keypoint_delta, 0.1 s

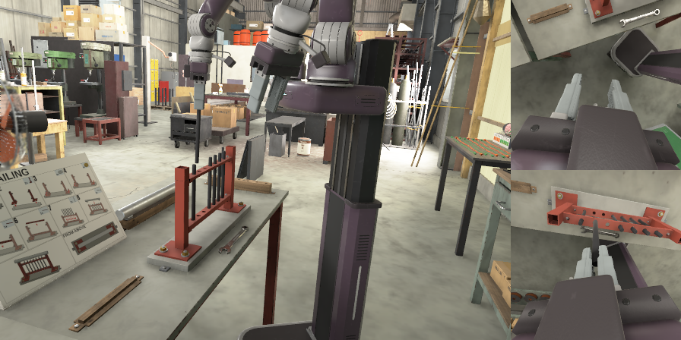R -163 90 1127, -2 100 1, -4 -1 100, 11. L 19 55 786, -24 94 25, 71 0 70, 42. Base. Camera 527, 1 24 97, 100 -5 0

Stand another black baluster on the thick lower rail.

R505508496500499510501500488 L500500501 B500500500
